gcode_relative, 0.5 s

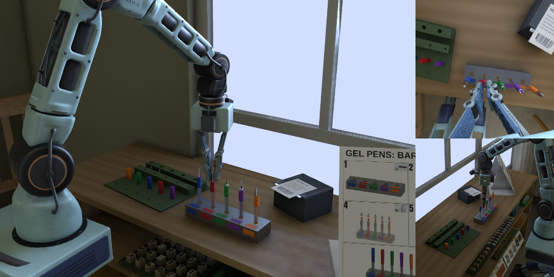R 436 -137 138, 0 0 -100, 33 -94 0, 10. Camera -509 -759 644, 78 52 -34, 56 -83 -1

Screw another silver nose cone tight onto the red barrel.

G91 G1 X0.4 Y-0.4 Z0.8 A0.0 B-0.4 C-62.3 S0.0
